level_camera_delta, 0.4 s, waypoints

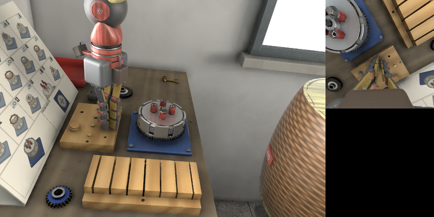R -96 392 515, 0 100 0, -49 0 -87, 7. Base. Camera 1256, 6 55 84, 99 -12 0

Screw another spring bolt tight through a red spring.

R500493501500500500493 B500500500
